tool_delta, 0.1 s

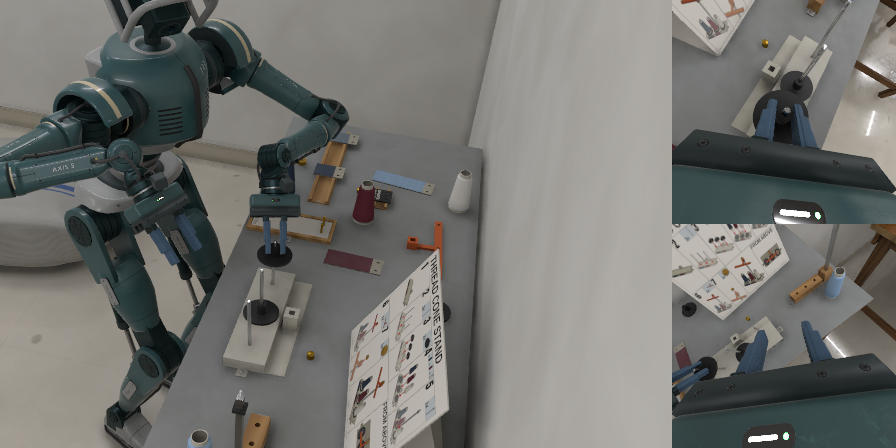R -193 987 1186, 57 70 -43, -60 0 -80, 48. L -27 1150 1413, 9 72 -69, -99 -1 -13, 21. Base. Camera 1283, 6 60 80, 100 -9 0

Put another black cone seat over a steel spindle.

R500500500 L468499533500500500479 B500500500
